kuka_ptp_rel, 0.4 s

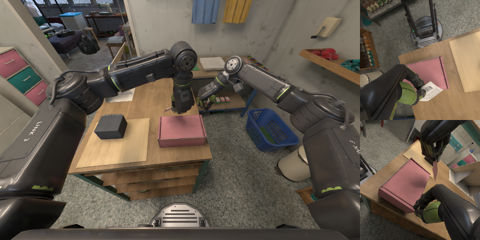R joints 84 32 -79 69 109 -78 -60, 552 -131 147, 1 -10 -100, -7 99 -10, 0, tips 15 41 124, 24 50 125, 6 50 125, -10 41 60, -21 40 55. L joints 93 11 -80 85 89 -101 -80, 493 23 212, 58 29 -76, 67 35 65, 0, tips 16 -39 124, 23 -51 125, 7 -49 125, -10 -42 56, -22 -41 51. Torso joints 444. Base. Head 0 48. Camera 104 -1 561, 67 0 -75, 0 -100 0

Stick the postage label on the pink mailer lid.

R: PTP_REL {A1 0.00, A2 -0.05, A3 -0.01, A4 -0.07, A5 0.00, A6 -0.01, A7 -0.02}
L: PTP_REL {A1 -0.96, A2 -3.65, A3 -1.16, A4 2.08, A5 -2.84, A6 2.04, A7 -12.92}
